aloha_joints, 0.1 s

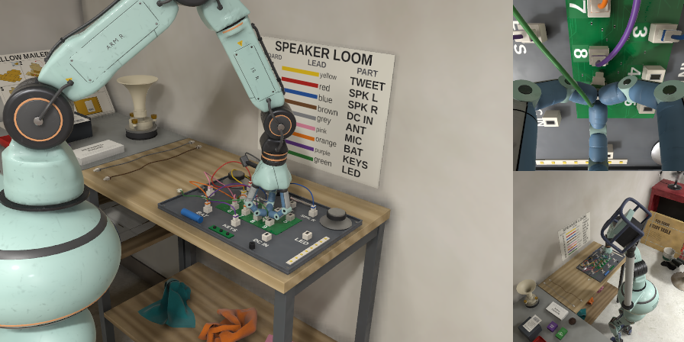R joints 29 40 108 15 30 -12, 406 -214 32, 1 9 -100, 87 -50 -4, 5, tips 0 -10 131, 8 5 131, -10 6 131. Torso joints 306. Base. Camera -412 -900 603, 69 61 -39, 67 -74 2
[0.510, 0.696, 1.890, 0.260, 0.522, -0.217, 0.03, 0.000, -0.010, 0.131, 0.008, 0.005, 0.131, -0.010, 0.006, 0.131, 0.306, 0.000, 0.000, 0.000]

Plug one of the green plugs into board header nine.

[0.512, 0.687, 1.889, 0.255, 0.534, -0.215, 0.03, 0.000, -0.010, 0.131, 0.007, 0.005, 0.131, -0.010, 0.005, 0.131, 0.306, 0.000, 0.000, 0.000]
